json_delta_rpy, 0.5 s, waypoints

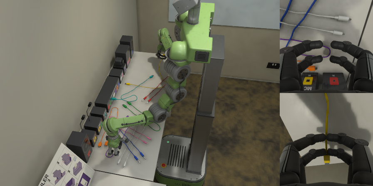R 287 -549 920, 0 0 -100, 99 -13 0, 0, tips 18 -7 132, 18 7 131, -18 8 130, -18 -8 130. L 402 464 925, -1 0 -100, 0 100 0, 14, tips 18 15 131, 18 -15 130, -18 -15 131, -18 15 131. Base. Camera 5 1248 2249, 20 -69 -70, -97 -24 -4

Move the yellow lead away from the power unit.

{"right": {"position": {"x": -8.7, "y": 8.9, "z": 8.2}, "rotation": {"roll": -0.7, "pitch": -0.6, "yaw": 0.0}, "thumb": {"thumb_x": -0.1, "thumb_y": 4.8, "thumb_z": -3.3}, "index": {"index_x": 0.0, "index_y": -7.3, "index_z": -4.2}, "middle": {"middle_x": 0.0, "middle_y": -5.5, "middle_z": -3.3}, "ring": {"ring_x": 0.0, "ring_y": 5.5, "ring_z": -3.3}}, "left": {"position": {"x": -8.9, "y": 8.8, "z": -0.9}, "rotation": {"roll": -0.7, "pitch": -0.6, "yaw": 0.0}, "grip": 0.12, "thumb": {"thumb_x": 0.0, "thumb_y": 0.2, "thumb_z": -0.3}, "index": {"index_x": 0.0, "index_y": -0.7, "index_z": 0.0}, "middle": {"middle_x": 0.0, "middle_y": 0.1, "middle_z": 0.1}, "ring": {"ring_x": 0.0, "ring_y": 0.5, "ring_z": -0.4}}, "base": {"forward": -39.3, "left": 39.1, "turn_left": 0.0}}
